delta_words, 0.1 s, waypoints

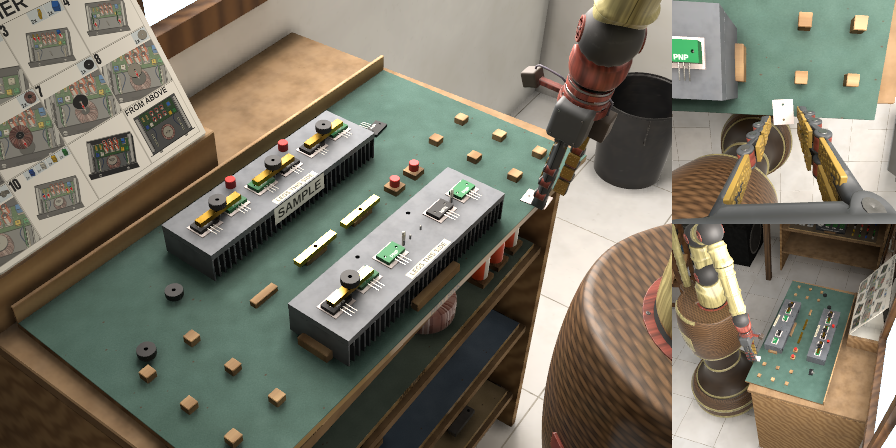R 304 847 1019, -12 99 10, 57 -1 82, 40. Base. Camera 890, -1 67 74, 100 2 0

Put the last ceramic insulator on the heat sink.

R left 1 down 2
